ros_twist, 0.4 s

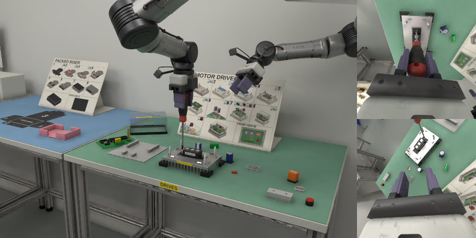R 428 -25 1107, -6 72 -69, 96 -14 -23, 42. L 456 191 1070, -1 0 -100, 38 -93 0, 33. Base. Camera -542 782 1349, 83 -48 -28, -49 -87 1

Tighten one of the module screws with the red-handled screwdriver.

right_twist: {linear: {x: 0.000, y: 0.000, z: 0.000}, angular: {x: 0.00, y: 0.00, z: 0.00}}
right_gripper: {position: 0.042}
left_twist: {linear: {x: 0.003, y: -0.001, z: 0.000}, angular: {x: 0.00, y: 0.00, z: 2.18}}
left_gripper: {position: 0.020}
cmd_vel: {linear: {x: 0.000, y: 0.000}, angular: {z: 0.000}}
